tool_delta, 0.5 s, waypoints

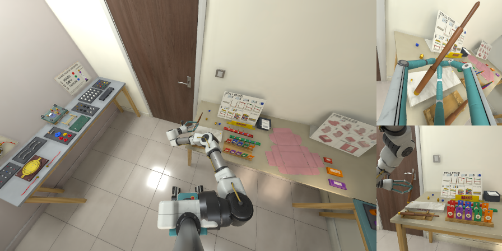R 87 1019 650, 79 28 54, 57 0 -82, 6, tips 0 -17 198, 2 4 198, -6 4 197. Base. Camera 1198, 0 85 53, 100 0 0

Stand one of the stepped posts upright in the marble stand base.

R505459501521531497524t500527490i476474483m527483485 B500500500
